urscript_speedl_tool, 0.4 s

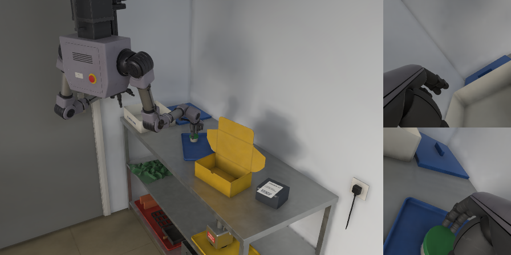R 36 979 1968, 0 100 3, 25 -3 97, 54, tips 15 11 124, 23 80 126, 5 79 125, -12 43 56, -28 40 51. L -427 841 2202, 34 87 37, -59 50 -63, 96, tips 15 12 123, 26 -105 124, 5 -106 125, -16 -106 122, -40 -102 103. Base. Camera 1876, 1 43 90, 100 -2 0

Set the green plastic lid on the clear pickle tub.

speedl(in_tool([0.000, 0.000, 0.000, 0.00, 0.00, 0.00]), a=5) # right
rq_move(150) # right
set_thumb([0.002, -0.004, 0.000]) # right
set_index([0.000, 0.000, 0.000]) # right
set_middle([0.000, 0.004, 0.002]) # right
set_ring([0.000, 0.000, 0.000]) # right
set_little([0.000, 0.000, 0.000]) # right
speedl(in_tool([0.000, 0.000, 0.000, 0.00, 0.00, 0.00]), a=5) # left
rq_move(0) # left
set_thumb([0.000, 0.000, 0.000]) # left
set_index([0.000, 0.000, 0.000]) # left
set_middle([0.000, 0.000, 0.000]) # left
set_ring([0.000, 0.000, 0.000]) # left
set_little([0.000, 0.000, 0.000]) # left
set_base([0.000, 0.000, 0.000])
